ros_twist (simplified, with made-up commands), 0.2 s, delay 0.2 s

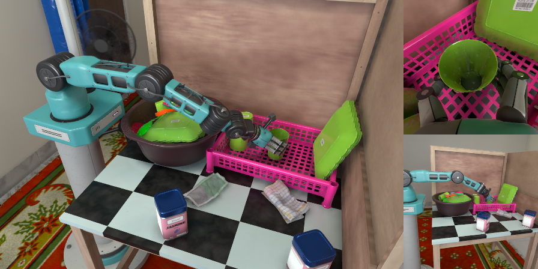R 798 199 90, 58 58 -57, 71 -70 0, 75, tips 0 -47 122, 19 43 123, 0 43 123, -19 41 123. Camera 899 -741 775, -32 75 -58, 92 39 -1

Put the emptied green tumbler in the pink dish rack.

twist: {linear: {x: -0.059, y: -0.060, z: 0.120}, angular: {x: 0.00, y: 0.00, z: 0.00}}
gripper: {position: 0.100}
thumb: {thumb_x: 0.000, thumb_y: -0.010, thumb_z: 0.000}
index: {index_x: 0.000, index_y: 0.009, index_z: 0.000}
middle: {middle_x: 0.000, middle_y: 0.009, middle_z: 0.000}
ring: {ring_x: 0.000, ring_y: 0.007, ring_z: 0.000}
